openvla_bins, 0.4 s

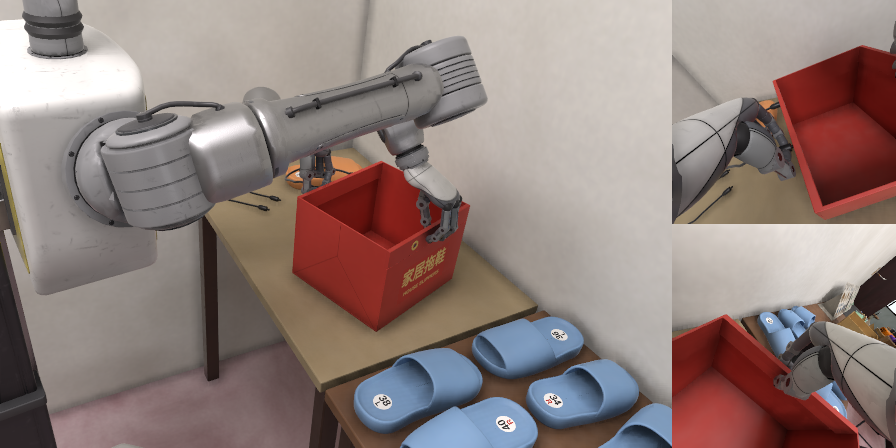R 195 14 1212, -8 83 55, 82 37 -44, 4, tips 17 41 134, 26 62 137, 7 60 135, -11 57 132. L -38 -70 1318, 12 91 39, -64 37 -67, 0, tips 18 -39 122, 20 -61 123, 7 -49 68, -11 -46 60. Base. Camera 1619, 9 -83 -55

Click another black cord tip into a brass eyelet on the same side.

126 127 129 128 128 128 0 128 126 129 128 128 128 128 128 128 128 128 128 131 130 126 128 128 128 0 128 129 128 128 127 129 128 128 128 128 128 128 128 128 128
